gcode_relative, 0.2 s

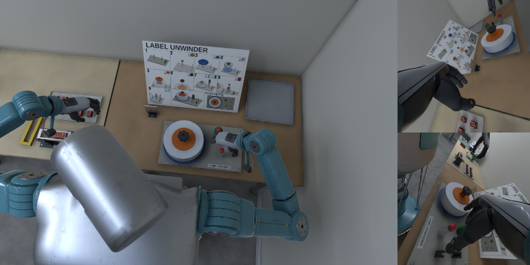R 298 -259 143, 0 0 -100, 38 92 0, 71, tips 15 -8 124, 19 102 125, 5 54 108. L 356 257 203, 0 1 -100, -67 75 0, 43, tips 15 -18 124, 21 -76 126, 4 -75 126. Base. Camera 34 -185 1077, 32 3 -95, 10 -100 0

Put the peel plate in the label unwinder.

T1 G91 G1 X0.0 Y0.0 Z0.0 A0.0 B0.0 C0.0 S95.6
T1 M100 (thumb) 0.0 -1.8 -0.4
T1 M100 (middle) -0.2 17.6 2.8
T2 G91 G1 X0.0 Y0.0 Z0.0 A0.0 B0.0 C0.0 S42.3
